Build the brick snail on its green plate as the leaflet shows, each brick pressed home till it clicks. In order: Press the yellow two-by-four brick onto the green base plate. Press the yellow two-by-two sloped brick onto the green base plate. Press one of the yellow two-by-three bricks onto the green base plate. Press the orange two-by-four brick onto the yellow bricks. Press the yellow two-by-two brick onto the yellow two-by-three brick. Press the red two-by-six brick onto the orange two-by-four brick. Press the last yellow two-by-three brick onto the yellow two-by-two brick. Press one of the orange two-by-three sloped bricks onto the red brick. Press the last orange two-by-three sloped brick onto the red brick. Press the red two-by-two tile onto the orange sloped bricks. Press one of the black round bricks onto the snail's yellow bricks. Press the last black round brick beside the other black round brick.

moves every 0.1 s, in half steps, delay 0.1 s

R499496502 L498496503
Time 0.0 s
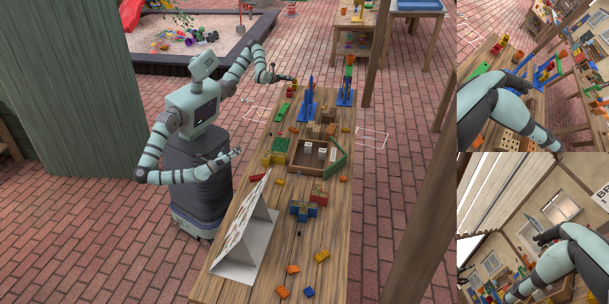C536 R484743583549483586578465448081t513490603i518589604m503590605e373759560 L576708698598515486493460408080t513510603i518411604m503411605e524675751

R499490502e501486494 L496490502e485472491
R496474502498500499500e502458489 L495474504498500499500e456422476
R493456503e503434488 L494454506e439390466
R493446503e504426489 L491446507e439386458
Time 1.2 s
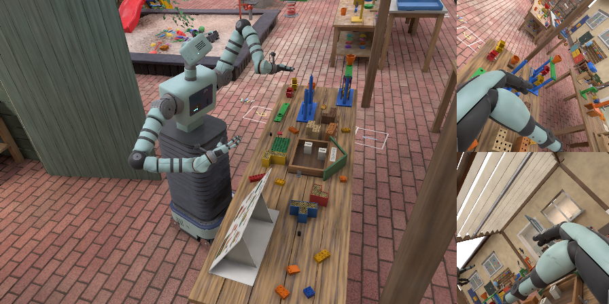C536 R484728583549482586578466448081t513490603i518589604m503590605e374733556 L576693699598515487493461408080t513510603i518411604m503411605e509640738

hold
R499496497497502501500
R504496481495512501500
R510498452490528501500e491502504
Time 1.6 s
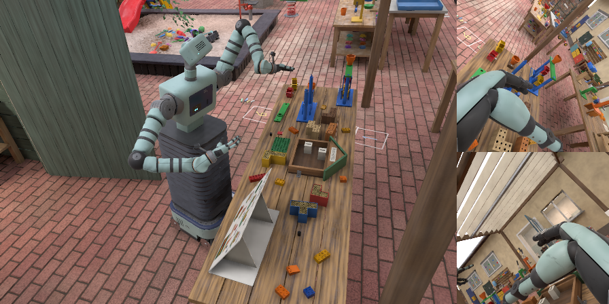C536 R485728581552484584576465446081t513490603i518589604m503590605e374733556 L576693699598515486493461408080t513510603i518411604m503411605e509641738

R510502417482544503500e483504509
R506508382475558511500e475508515
R491516352470568519500e467510520
R466526332466572529500e460512527
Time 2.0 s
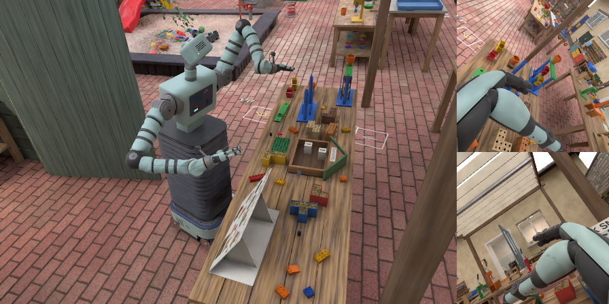C536 R487731555582503557553458426081t513490603i518589604m503590605e368733559 L576693699598515486493461408080t513510603i518411604m503411605e509641738

R434534323465570542500e454514533
R398540324468564553500e447512538
R364542341471550560500e444512543
R339532372473532563500e443508548
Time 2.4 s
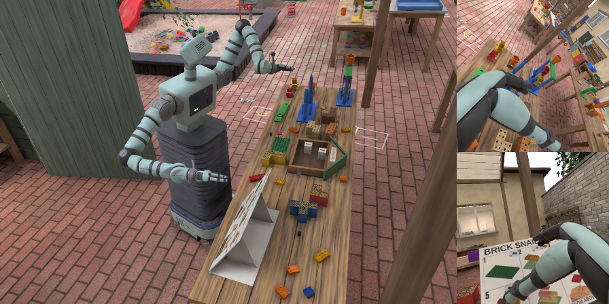C536 R467741516589545511533454418081t513490603i518589604m503590605e356733566 L576693699598515486493461408080t513510603i518411604m503411605e509641738

R324516413476512560500e444504550
R318500446476496551500e443492548
R324484483472482542500e444488550
R335476515468472530500e447492557
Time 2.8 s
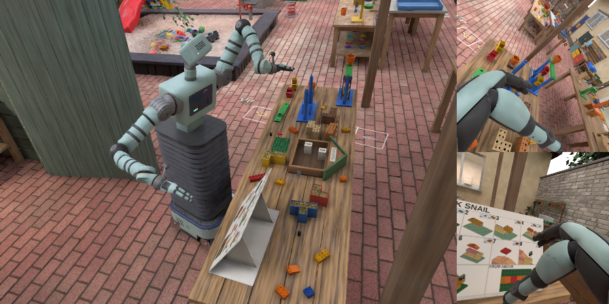C536 R427743502565576499552454428081t513490603i518589604m503590605e344732577 L576693698598515486493461408080t513510603i518411604m503411605e509641738

R346472535463466519500e450492559
R364464544458466512500e458496559
R384458545456470506500e466494549
R405460538460474504500e474490540
